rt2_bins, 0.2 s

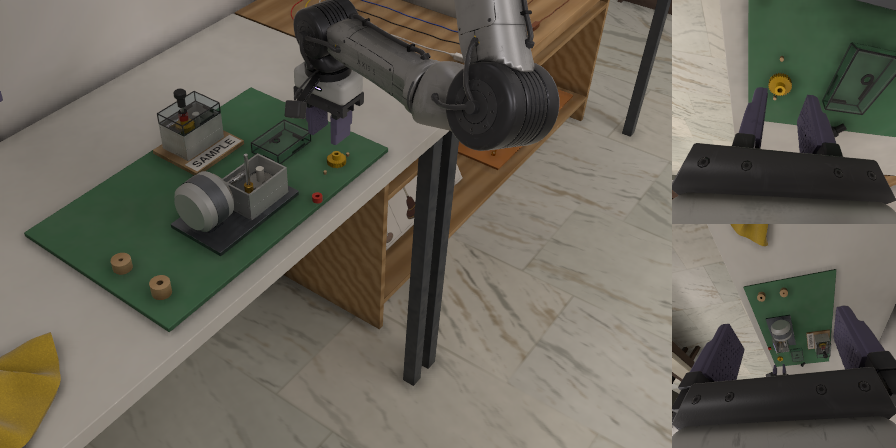R 609 1 369, 0 0 -100, 0 -100 0, 94. L 121 114 85, 0 0 -100, 0 -100 0, 34. Camera 950 783 833, -58 -46 -67, -61 79 -1

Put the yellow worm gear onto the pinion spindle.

0 128 128 128 128 128 128 0 119 130 116 128 128 128 163
